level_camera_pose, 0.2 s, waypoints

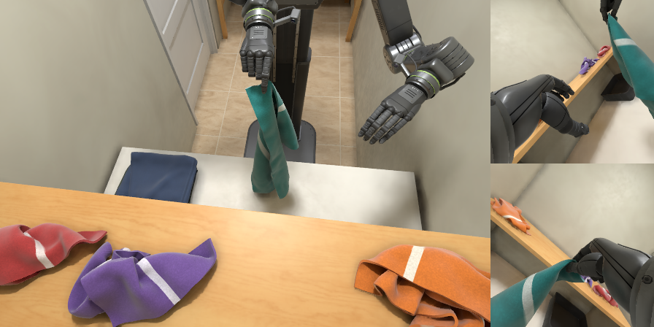R 1 446 416, -4 81 -58, -5 -59 -81, 0, tips 14 45 103, 13 55 105, 5 38 53, -8 36 47, -18 35 43. L 229 532 349, -46 82 -34, 60 57 57, 62, tips 12 -2 104, 17 -77 106, 4 -77 105, -10 -77 102, -23 -78 91. Base. Camera 977, -8 88 46, 100 9 0
R500611354496581442495441419000t500500500i500500500m500500500r500500500l500500500 L557633337454582466560557557062t500500500i500500500m500500500r500500500l500500500 B500500500

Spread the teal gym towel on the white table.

Rt506537473i508461477r500499500
